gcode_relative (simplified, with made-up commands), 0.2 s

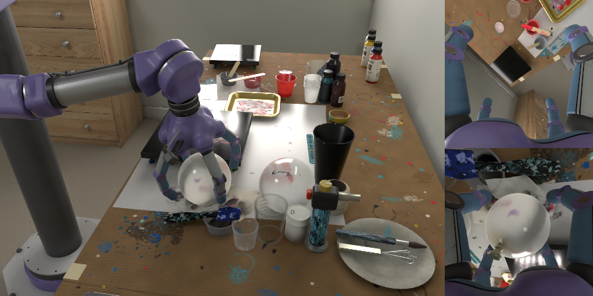R 576 -528 63, 15 5 -99, -38 93 -1, 135, tips 0 -77 179, 77 0 179, 0 77 179, -77 0 179. L 790 144 390, 13 4 -99, -22 -97 -7, 195, tips 0 110 179, 110 0 179, 0 -110 179, -110 0 179. Camera 541 -1212 585, 10 83 -55, 99 -13 -2

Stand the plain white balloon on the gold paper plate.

T1 G91 G1 X0.0 Y0.0 Z0.0 A0.0 B0.0 C0.0 S114.7
T1 M100 (thumb) 0.0 11.1 0.1
T1 M100 (index) -11.6 0.3 0.1
T1 M100 (middle) 0.0 -10.8 0.1
T1 M100 (ring) 12.8 -0.7 0.0
